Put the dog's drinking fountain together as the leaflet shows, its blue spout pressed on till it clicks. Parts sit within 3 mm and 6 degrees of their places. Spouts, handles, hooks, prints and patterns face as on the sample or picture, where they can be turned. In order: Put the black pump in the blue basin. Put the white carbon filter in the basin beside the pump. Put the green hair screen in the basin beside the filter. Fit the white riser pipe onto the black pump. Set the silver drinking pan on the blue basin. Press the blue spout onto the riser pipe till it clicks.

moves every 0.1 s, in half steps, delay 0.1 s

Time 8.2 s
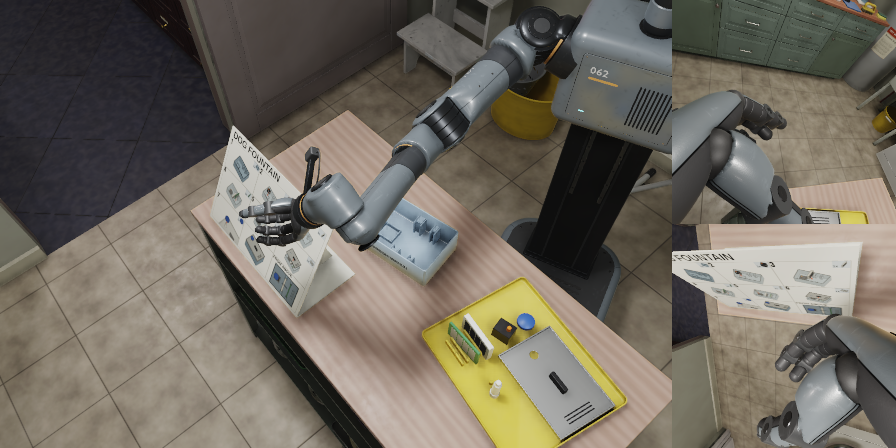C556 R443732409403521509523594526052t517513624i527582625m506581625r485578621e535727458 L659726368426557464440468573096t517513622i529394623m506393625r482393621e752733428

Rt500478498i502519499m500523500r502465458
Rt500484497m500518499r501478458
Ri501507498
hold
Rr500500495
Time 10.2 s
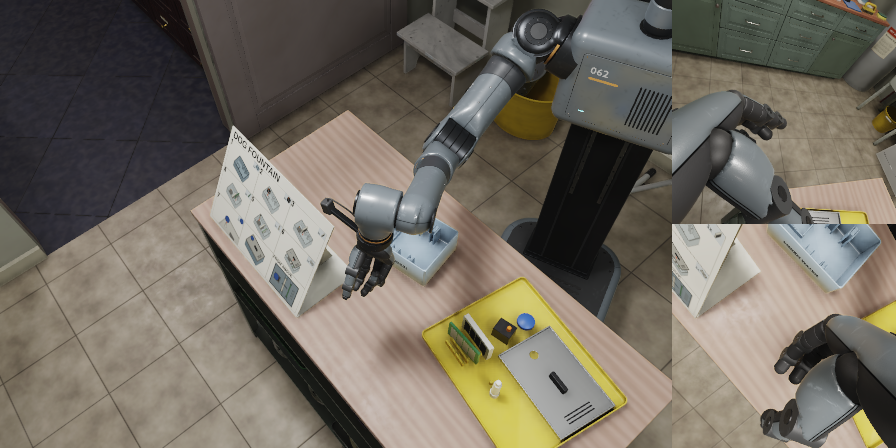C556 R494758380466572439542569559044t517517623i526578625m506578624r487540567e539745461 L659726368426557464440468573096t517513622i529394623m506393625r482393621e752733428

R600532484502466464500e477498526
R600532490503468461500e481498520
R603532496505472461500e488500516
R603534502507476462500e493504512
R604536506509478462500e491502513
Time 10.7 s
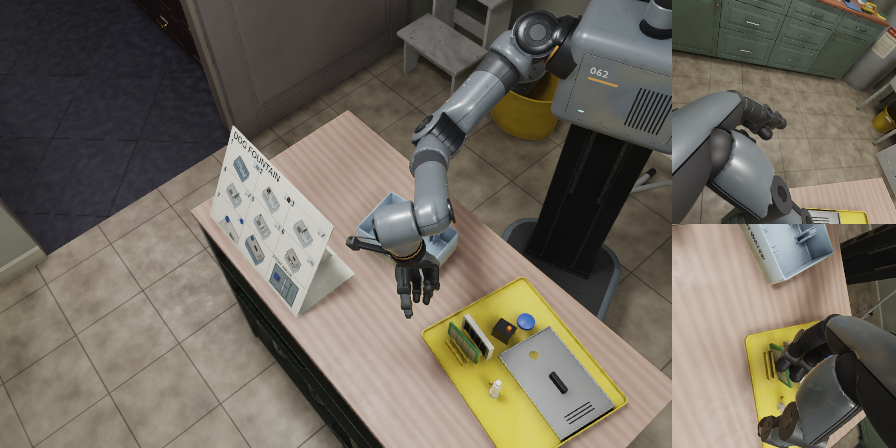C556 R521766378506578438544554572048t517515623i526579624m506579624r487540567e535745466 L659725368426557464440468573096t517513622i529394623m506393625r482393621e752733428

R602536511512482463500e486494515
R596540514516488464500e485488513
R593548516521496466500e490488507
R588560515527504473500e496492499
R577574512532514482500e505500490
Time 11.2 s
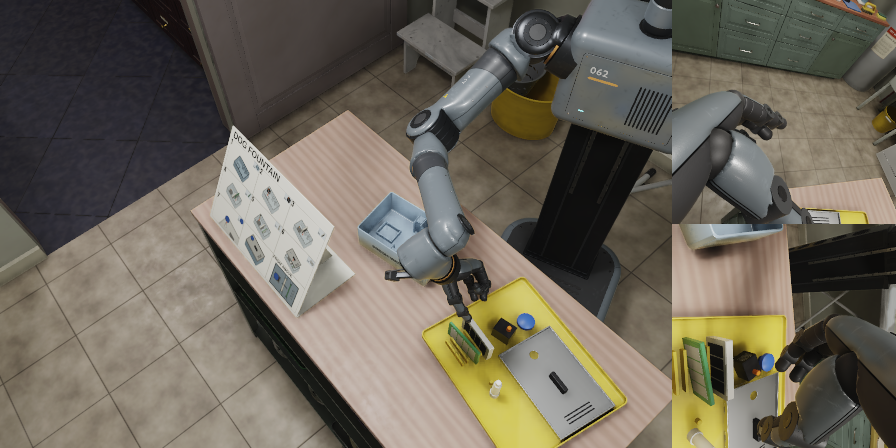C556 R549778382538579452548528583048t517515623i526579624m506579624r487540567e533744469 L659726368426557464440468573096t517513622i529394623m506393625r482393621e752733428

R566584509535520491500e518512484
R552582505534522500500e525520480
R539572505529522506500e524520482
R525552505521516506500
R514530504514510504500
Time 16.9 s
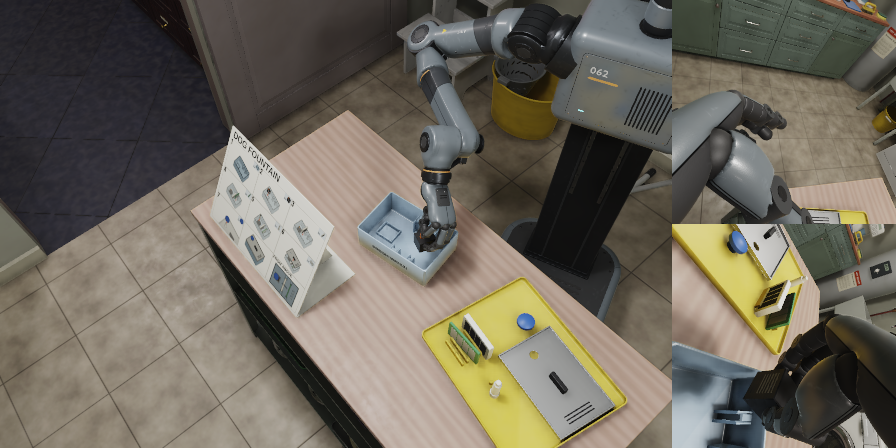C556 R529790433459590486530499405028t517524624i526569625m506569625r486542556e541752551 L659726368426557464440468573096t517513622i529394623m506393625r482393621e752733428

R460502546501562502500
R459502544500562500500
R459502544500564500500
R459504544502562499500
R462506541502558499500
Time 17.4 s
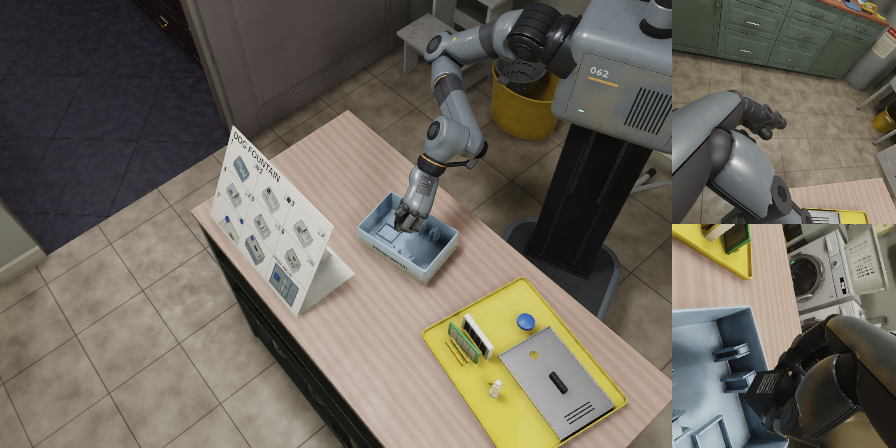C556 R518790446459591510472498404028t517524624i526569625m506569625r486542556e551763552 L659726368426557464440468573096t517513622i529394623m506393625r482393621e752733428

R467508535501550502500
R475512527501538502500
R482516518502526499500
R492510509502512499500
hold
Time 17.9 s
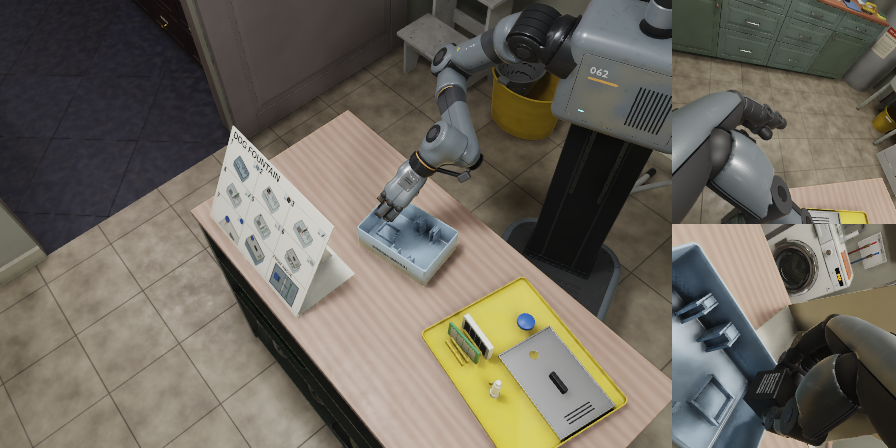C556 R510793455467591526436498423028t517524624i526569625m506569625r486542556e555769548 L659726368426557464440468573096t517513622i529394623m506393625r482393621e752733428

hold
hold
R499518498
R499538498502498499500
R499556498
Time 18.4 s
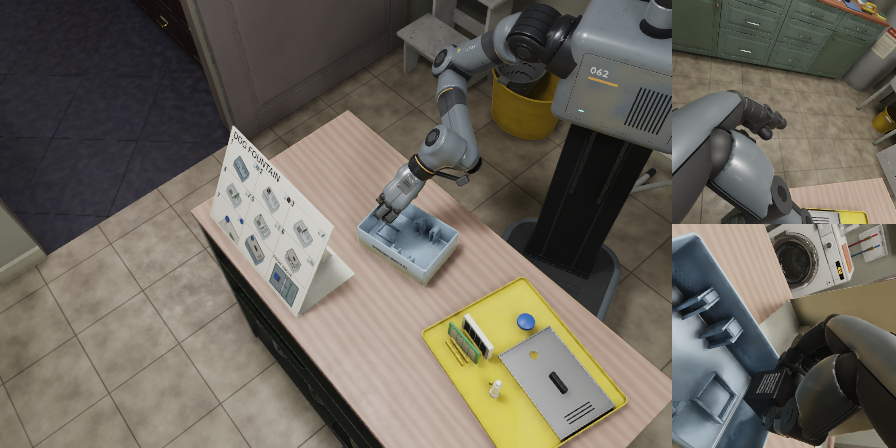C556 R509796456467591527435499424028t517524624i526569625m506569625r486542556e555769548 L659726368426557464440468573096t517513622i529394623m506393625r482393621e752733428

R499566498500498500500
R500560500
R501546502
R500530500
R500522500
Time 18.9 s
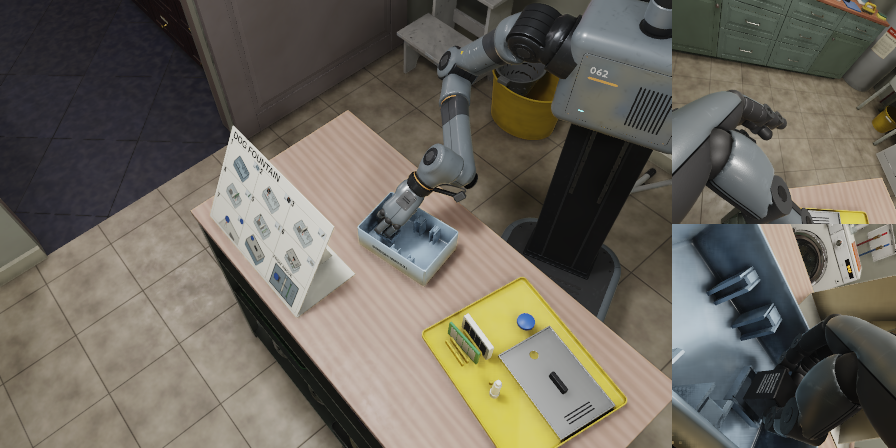C556 R509811455467590527436500423028t517524624i526569625m506569625r486542556e559771549 L659726368426557464440468573096t517513622i529394623m506393625r482393621e752733428

R500518500
R500516500
R500510500
hold
hold
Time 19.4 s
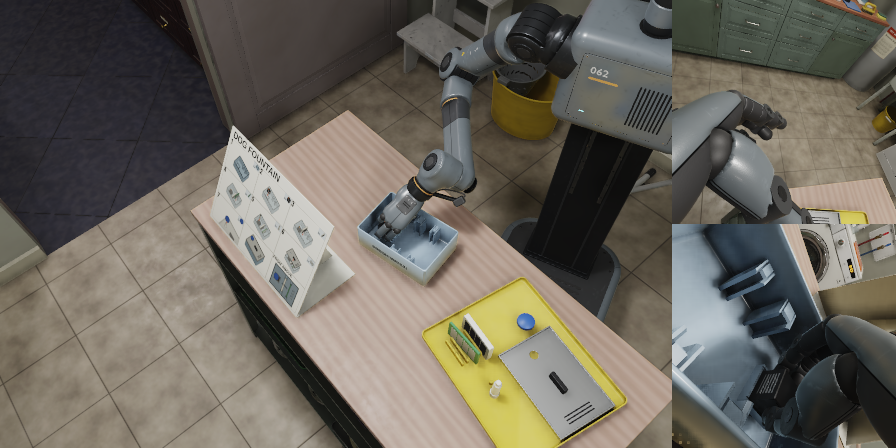C556 R509814455467590527436499423028t517524623i526569624m506569625r486542556e560772549 L659726368426557464440468573096t517513622i529394623m506393625r482393621e752733428

hold
Rt501511498i500495499m500495498
R501506502t501500500i500500501m500499500
Rt500499500i500501500m500501500
Rt500499500i500501500m500502500
Rt500498500i500502499m500502500
Rt500497500i500503500m500502500
Rt500493500i501508500m500507500r500499504
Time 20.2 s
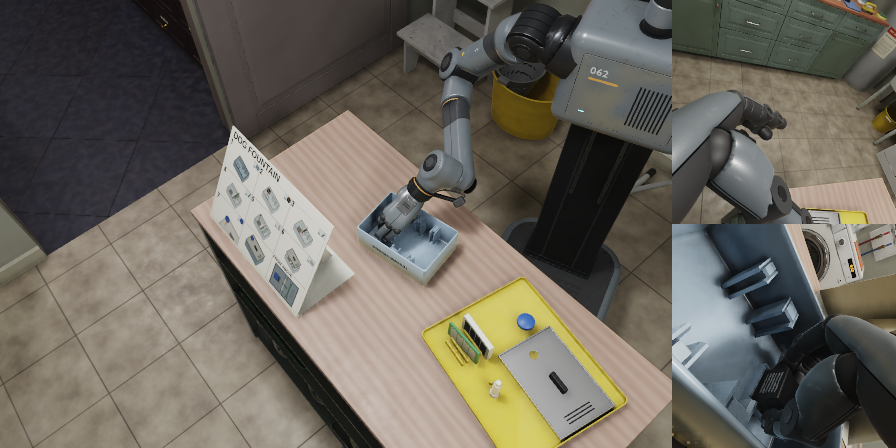C556 R509815455467590527436500423034t517521624i526572624m506571625r486542556e560772549 L659726368426557464440468573096t517513622i529394623m506393625r482393621e752733428

Rr500499505
Rt500496500i500504500r500499505
R499498498t500499500r500499505
R499484498r500499505
R500464500e486492502
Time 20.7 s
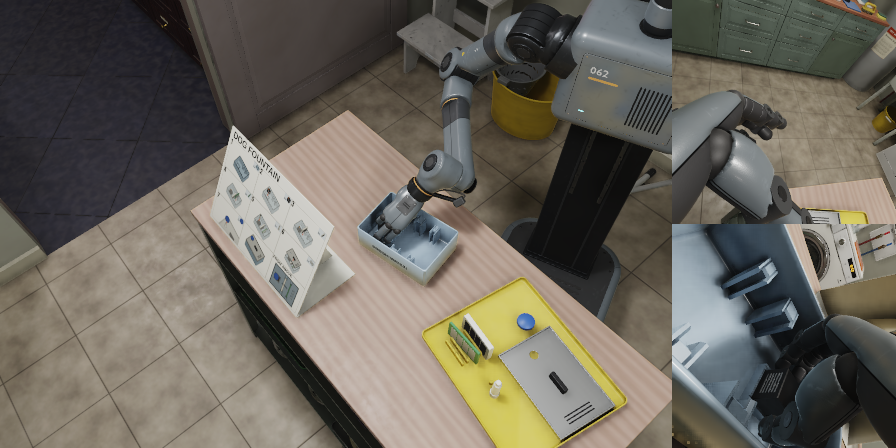C556 R509815455467590527436500423047t516515624i526578625m506578625r487540564e560772549 L659726368426557464440468573096t517513622i529394623m506393625r482393621e752733428

R505440494498500499500r500500502e480490498
R509424483494502495500t500502500i500498500m500498500
R523430459489506491500t500508500i499493500m500492500
R538448434483510484500t500512500i499488500m500487500
R548468416478512482500t500512500i499489500
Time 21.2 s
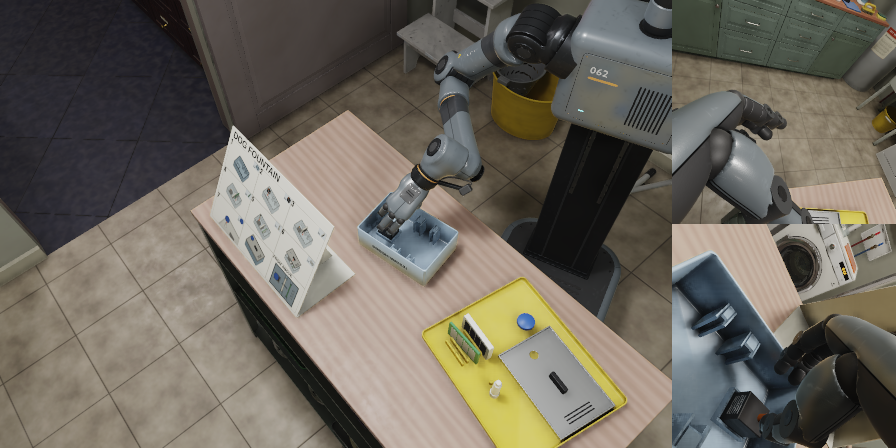C556 R513799449472594522434498425037t516520624i526574625m506573625r487540566e556772545 L659725368426557464440468573096t517513622i529394623m506393625r482393621e752733428

R550482411475514480500t501505499i500497499m500497499
R552492411475514480500t500499500i500498500m500498500
R552498411475514480500t500499500m500499500
R552500411475514480500t501508498i500495499m500495498r500500499
R551502413475512480500t500503500i500498500m500499500r500500501e522520437
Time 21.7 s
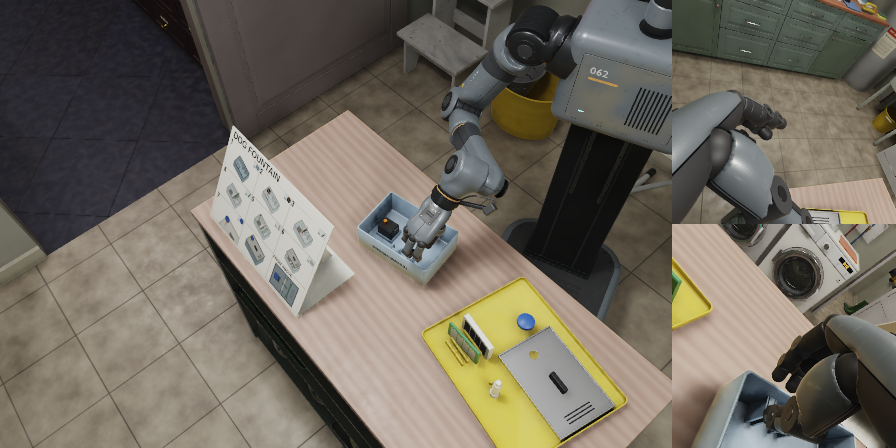C556 R529795422494600500423495436020t517528623i525565624m506564624r487540566e560784520 L659726368426557464440468573096t517513622i529394623m506393625r482393621e752733428

R553502413473512479500t500505499i500497499m500497499r500500499e526516442
R553502413473514479500t499497501i500501501m500501501r500500501e532514442
R552504411473514481500t500498501e534512441
R553506413475512480500
R548506418476512482500m500501500e530506453
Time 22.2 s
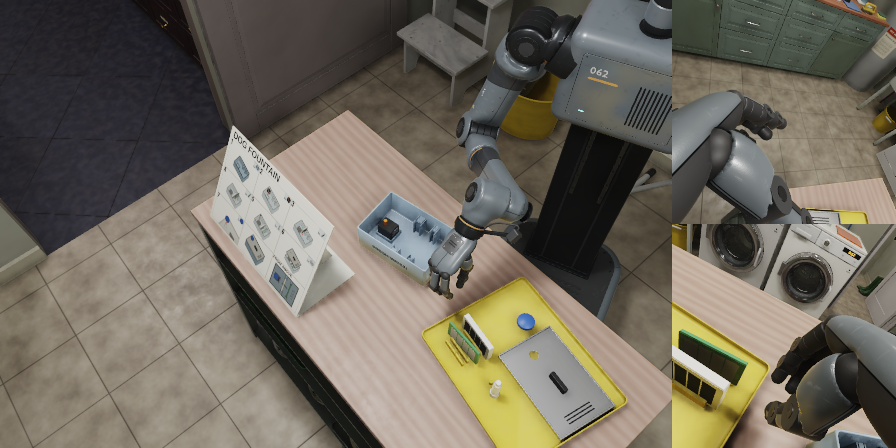C556 R543795399510597478416496446019t517529624i525565625m506564625r487540567e567787507 L659726368426557464440468573096t517513622i529394623m506393625r482393621e752733428

R543508428478510484500e507498467
R532512448484508488500e496496480
R521516466489506491500e503500491
R509512483
R503504495498500499500
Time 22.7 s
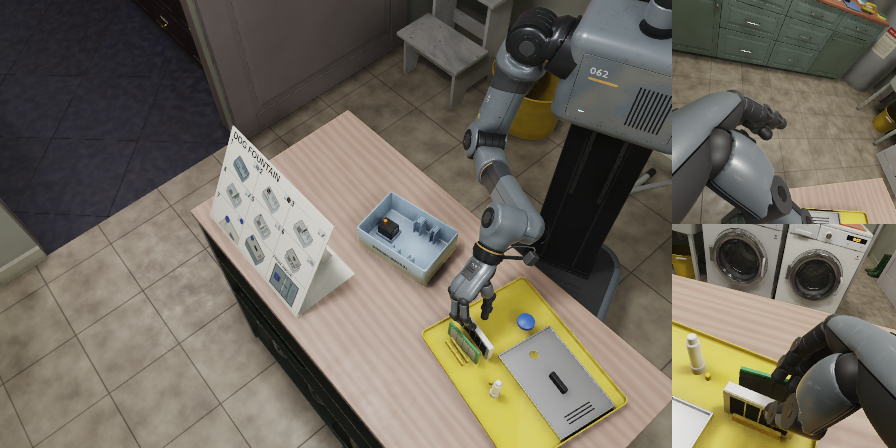C556 R552798383519591463412500453019t517529624i525565625m506564624r487540567e570787498 L659726368426557464440468573096t517513622i529394623m506393625r482393621e752733428

R500500500498500501500
hold
hold
R500508500499500498500
R500520500497500497500
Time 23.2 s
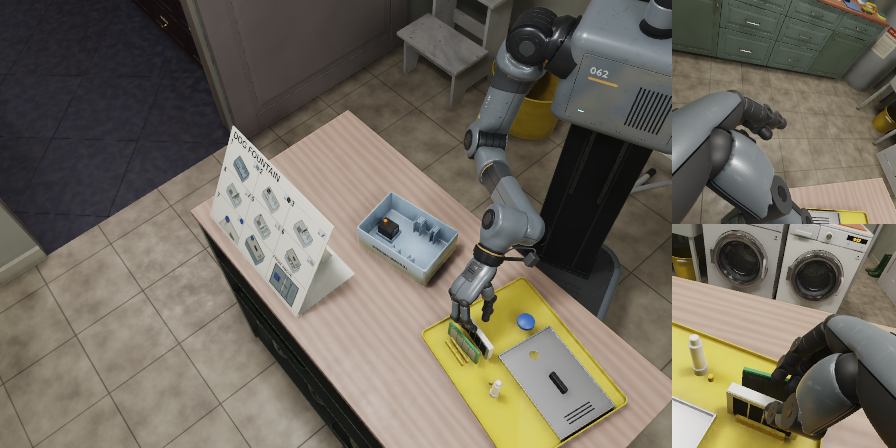C556 R552799383519590462412499453019t517529624i525565625m506564624r487540567e570787498 L659726368426557464440468573096t517513622i529394623m506393625r482393621e752733428

R500524500497500497500
R499522502
R499520502
R500518500
R500512500
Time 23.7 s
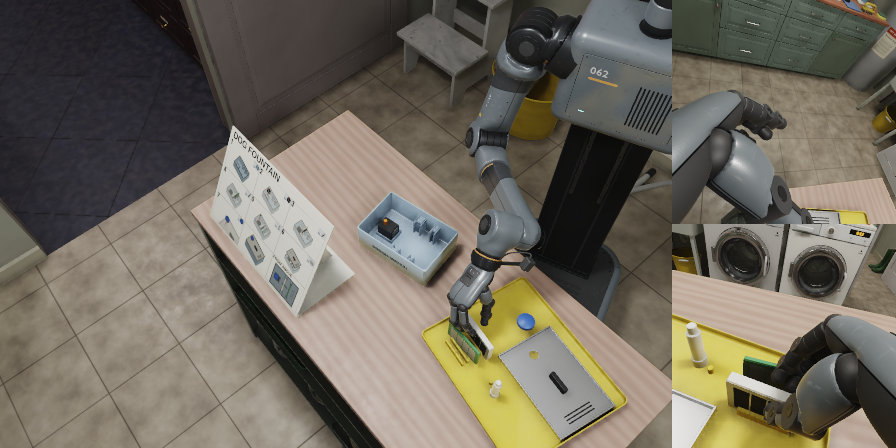C556 R552804383521589461412500453019t517529624i525565625m506564624r487540567e572788500 L659726368426557464440468573096t517513622i529394623m506393625r482393621e752733428

hold
hold
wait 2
R499502498502500499500t500506500i499494500m500496500
Rm500495500
Rt500506499i499493499m500495500
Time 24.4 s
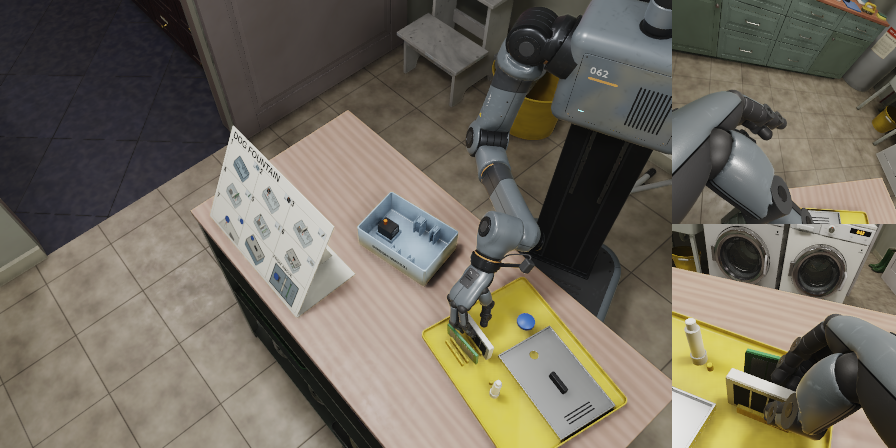C556 R552806383521590461411501453017t517530624i525563625m506563624r487540567e572788500 L659726368426557464440468573096t517513622i529394623m506393625r482393621e752733428

R500500500t500501499i500497499m500495500
Rt500505499i500496499m500499499r500500499
Rt501512497i500494498m500497498r500500497
Rt502518494i499492497m500495497
Rm500494497r500500497
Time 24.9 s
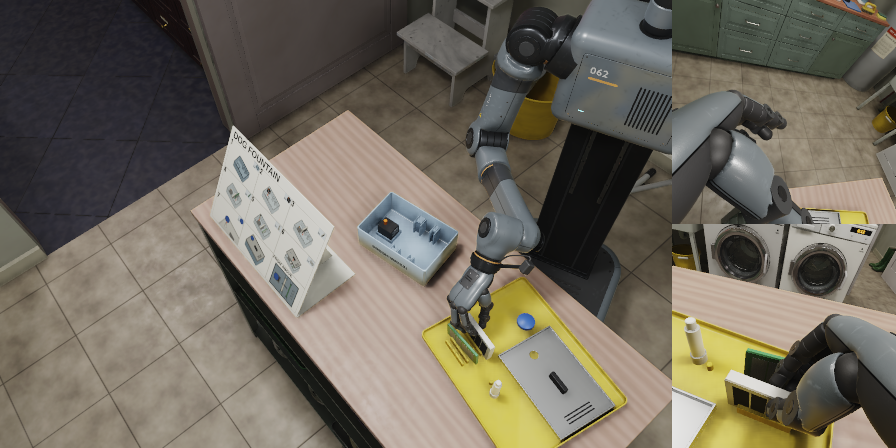C556 R552806383521590461412501453009t517533624i525559625m506560624r487540566e572788500 L659726368426557464440468573096t517513622i529394623m506393625r482393621e752733428

R500496500i499491497m500493497r500500497
R500480500t502515495i499490497r500500497
R499460502500502500500r500500497e479494492
R495438512500506500500r500500497e477492492
R489424526500514500500e491496492
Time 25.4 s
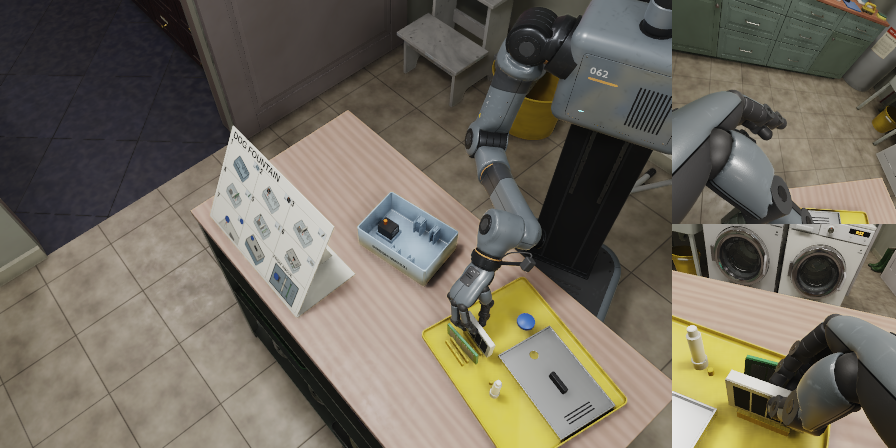C556 R552801383521590461411501454008t517535623i525559625m506560624r487540561e570787499 L659726368426557464440468573096t517513622i529394623m506393625r482393621e752734428

R478424551500526500500r500501497e492498502
R470438572502536499500e496502516
R464456588502544499500e510506526
R460472594502548499500r500501499e520508531
R458486596502552501500e523508535
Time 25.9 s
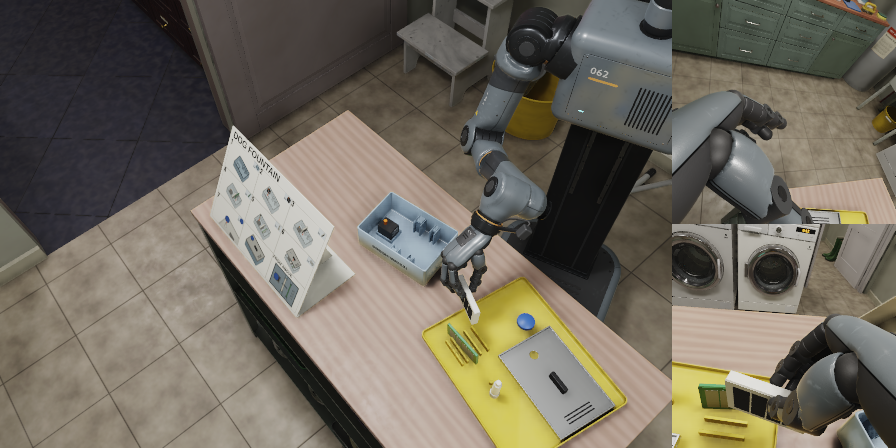C556 R545784398511590457402501479008t517535623i525559625m506560624r487541557e569787502 L659726368426557464440468573096t517513622i529394623m506393625r482393621e752734428

R459494598502552501500e524508537
R457498599502552499500e524506537
R457502599502552499500e523504535
R457504599502552501500e523504533
R457506599502552501500e523504528
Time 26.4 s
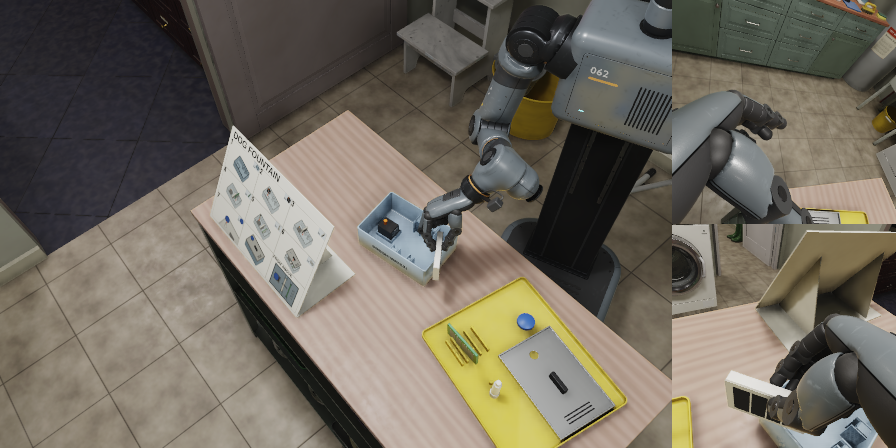C556 R533782424491590458404502526008t517535623i525559625m506560624r487542557e576789512 L659726368426557464440468573096t517513622i529394623m506393625r482393621e752733428

R461508591502548499500e520502525
R465510578502542499500
R473514556502532501500
R484516536502520501500
R493510519501510502500
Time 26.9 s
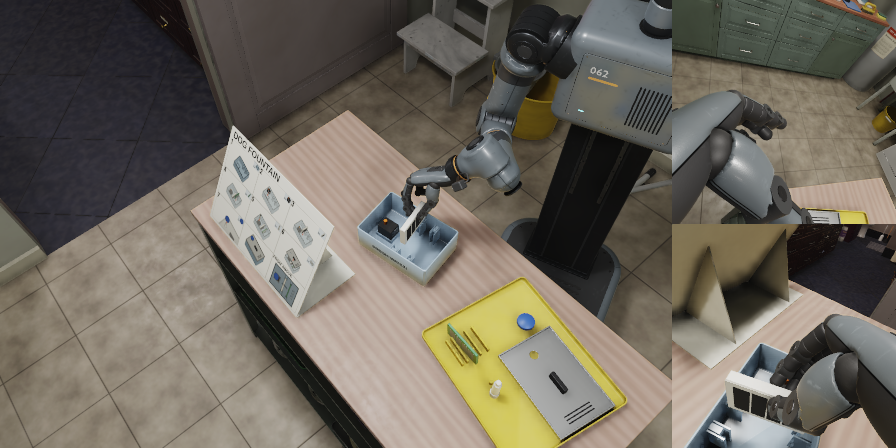C556 R522785448474591466423502563008t517535623i525559625m506560624r487542557e581789519 L659726368426557464440468573096t517513622i529394623m506393625r482393621e752733428

R497502505500504500500
R500500500
hold
R500504500
R498516501499500502500
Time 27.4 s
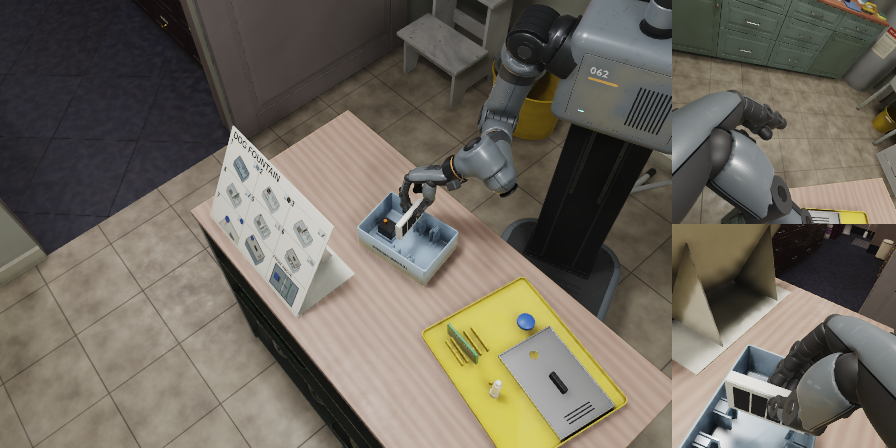C556 R522786449473591467425502566008t517535623i525559625m506560624r487542557e582789519 L659726368426557464440468573096t517513622i529394623m506393625r482393621e752733428

R496530501497502505500
R496536501497502505500
R498534501497502503500
R498528501
R498522501e500498513
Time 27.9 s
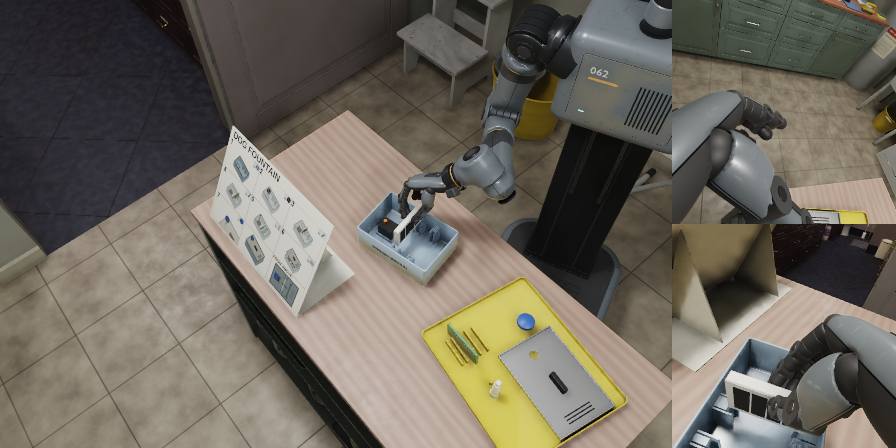C556 R521793449470589466426501567008t517535623i525559625m506560624r487542557e585789523 L659726368426557464440468573096t517513622i529394623m506393625r482393621e752733428

R501522502
R501526502
R500534500
R500540500
R500538500
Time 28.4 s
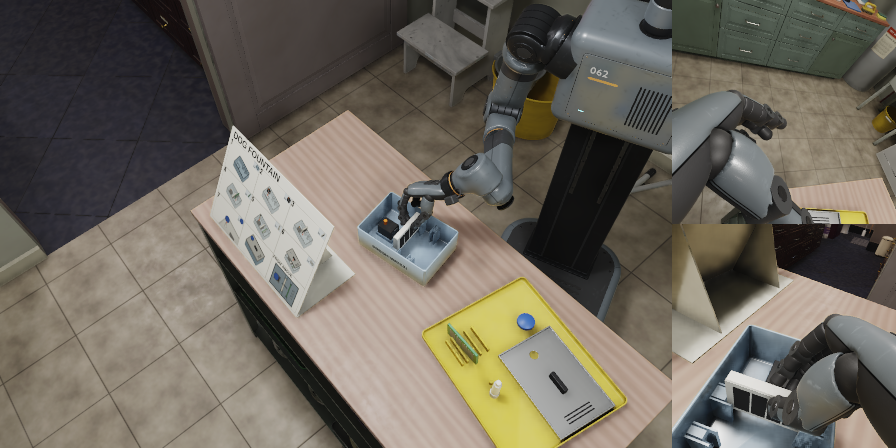C556 R521800449470589466426501567008t517535623i525559625m506560624r487542557e586788526 L659726368426557464440468573096t517513622i529394623m506393625r482393621e752733428

R501532502
R501518502
hold
hold
hold
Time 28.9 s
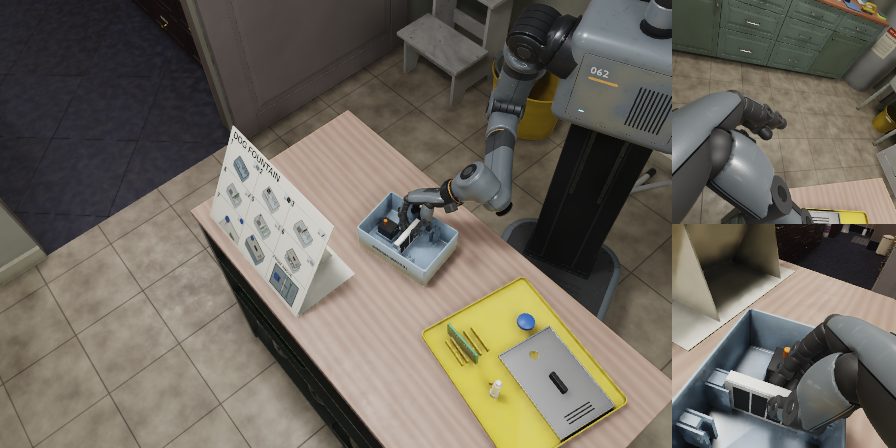C556 R521807449470589465426501567008t517535623i525559625m506559624r487542557e588788528 L659726368426557464440468573096t517513622i529394623m506393625r482393621e752733428

R500504500t502511497i499492498m500495498r500501500
R500506500t501504499i500497499m500498499r500501500
Rt500499500i500501500m500501500r500499500
Rt500499500r500499500
Rt500499500i500502500m500502500
Rt500498500i500502500m500503500
Rt500494500i501507500m500506500r500500502
Rr500499505
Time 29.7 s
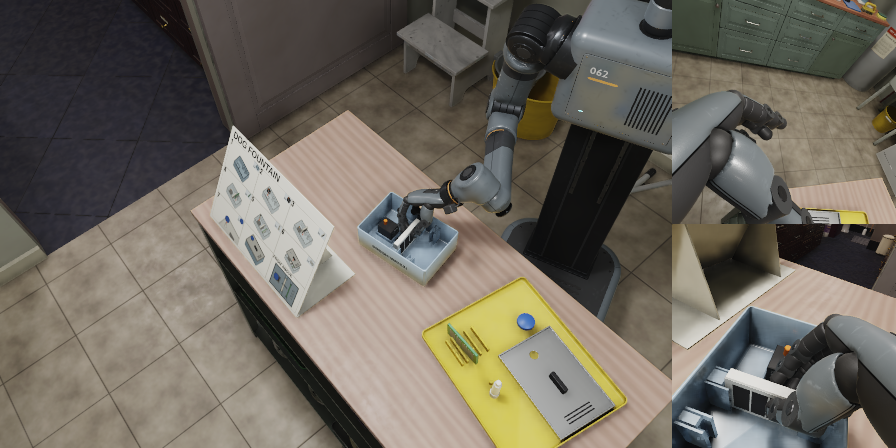C556 R521807449470589466426501567013t517532624i525561625m506562624r487542557e588788528 L659726368426557464440468573096t517513622i529394623m506393625r482393621e752733428

Rt500497500i500504499m500502500r500498506
Rr500499506
R500492500r500500505
R499474498
R503458489500494500500m500501500r500500502e484502490
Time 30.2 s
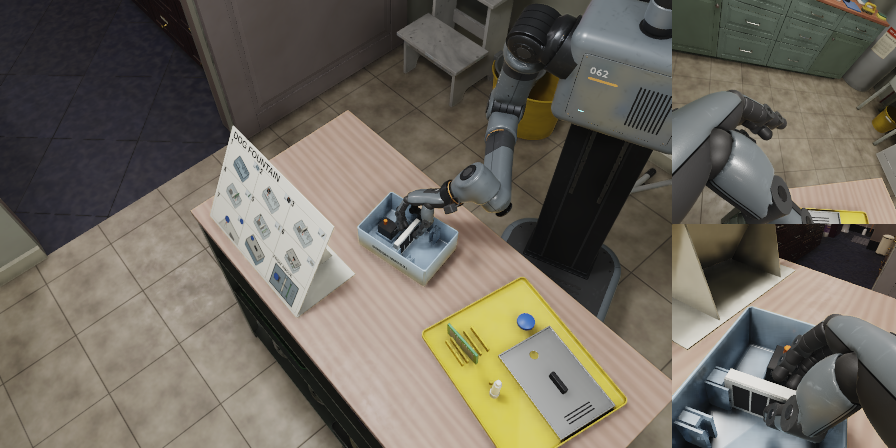C556 R521807449470589466426501567023t517527624i525567624m506566624r487540565e588788528 L659726368426557464440468573096t517513622i529394623m506393625r482393621e752733428

R509446468498482499500e474502483
R516442443495470497500t500504500i500497500m500496500e471504475
R522454422495460497500i500496500e470502470
R526468408494450495500t500501500i500501500m500501500e467502468
R528482401494446495500t500505499i500498500m500499500e467500468
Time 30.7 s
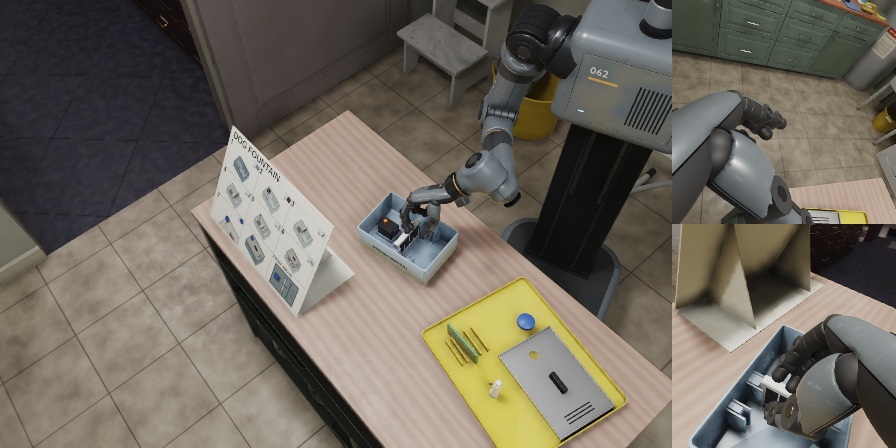C556 R524794437479588458414503550018t517530624i525565624m506564624r487540566e582789522 L659725368426557464440468573096t517513622i529394623m506393625r482393621e752733428

R528490401494446495500t499500500i500501500m500501500e467498468
R528496399494446495500t500505499i500497500m500497500r500500499e465496469
R528500399492446494500t501510497i500495499m500494498r500500497e464494465
R527502398492446494500t502514495i499493498m500493497e463492461
R527504398492446494500t500495501i500500501m500501500r500500502e462490457
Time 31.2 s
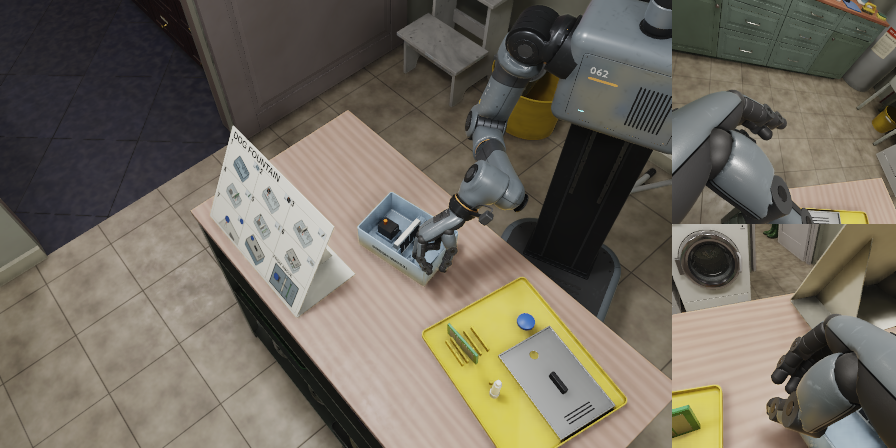C556 R534791410507586450400509501010t517536622i525562624m506561624r487540565e572788513 L659726368426557464440468573096t517513622i529394623m506393625r482393621e752733428

R527506398492446494500i500503501m500504502r500500503
R526510402492448494500
R523516411494454495500
R518522430494464495500
R511526453495476497500
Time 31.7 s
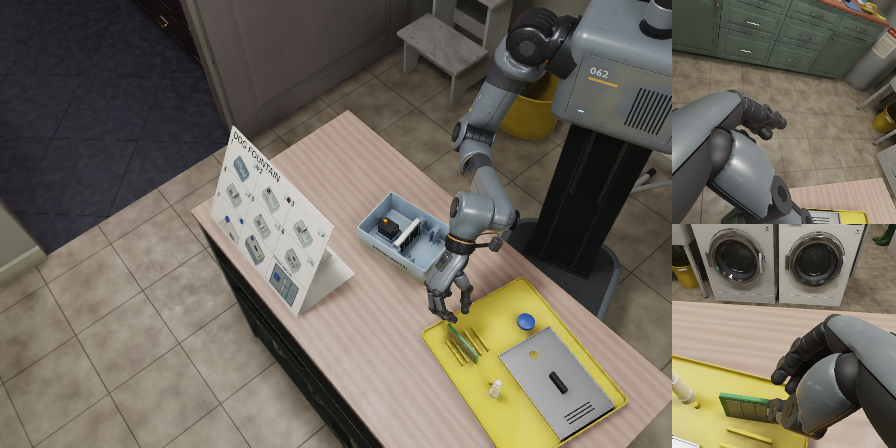C556 R542793383534583455412511454015t517531623i525563624m506562624r487540567e562785499 L659726368426557464440468573096t517513622i529394623m506393625r482393621e752733428

R506524477498488499500
R502516493
hold
hold
hold
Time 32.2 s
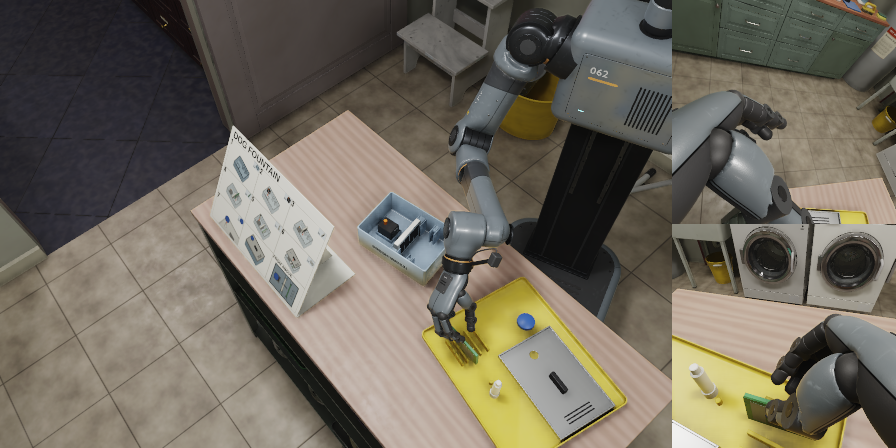C556 R544797376540581458418511444015t517531623i525563624m506562624r487540567e561783496 L659726368426557464440468573096t517513622i529394623m506393625r482393621e752733428

R500518500499498498500
R500536500
R499540502
R499534502
R500520500
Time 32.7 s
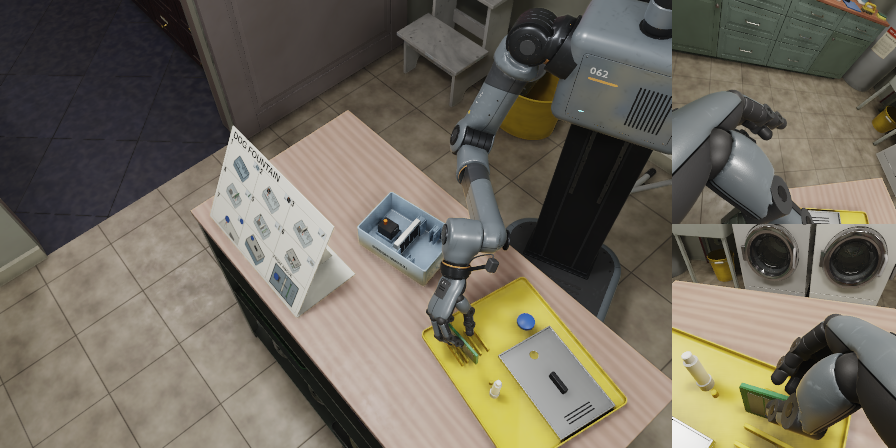C556 R544804377541581458419512443015t517531623i525563624m506562624r487540567e562784497 L659726368426557464440468573096t517513622i529394623m506393625r482393621e752733428

hold
R500500500
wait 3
Rt500505500i500496500m500495500
R500502500501502502500
R500504500i500495500m500495500
R500504500500500500500t500504500i500495500m500495500
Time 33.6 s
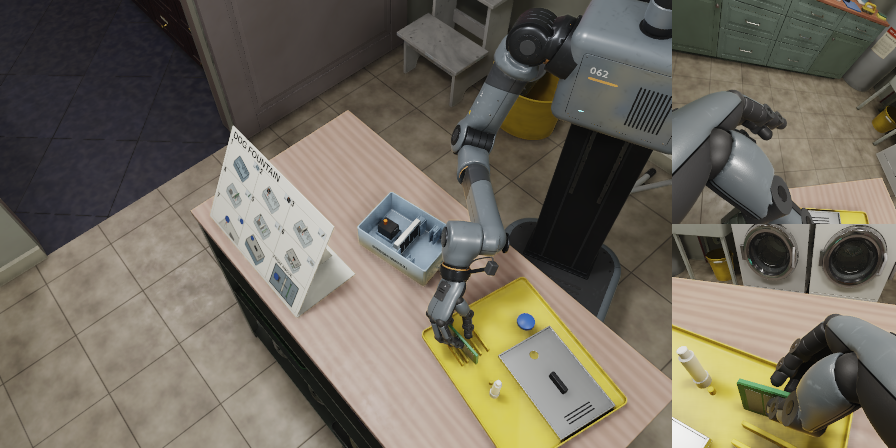C556 R544806376540581458418511444009t517534623i525560625m506559625r487540567e562784498 L659726368426557464440468573096t517513622i529394623m506393625r482393621e752733428

Ri500495500m500495500
Rt500499500i500495500m500501500
Rt500503499i500499499m500498499
Rt501510497i500497499m500495498r500500498
Rt501516495i500495498m500493497r500500497
